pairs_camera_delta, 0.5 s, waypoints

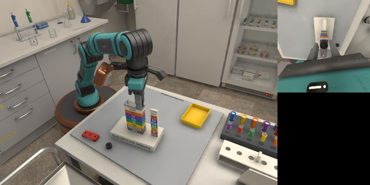R 6 37 729, 6 81 58, -21 58 -79, 36. Camera 649, -7 -81 -58

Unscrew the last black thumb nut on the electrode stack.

position x=+0 y=+1 z=+0 grip=-36
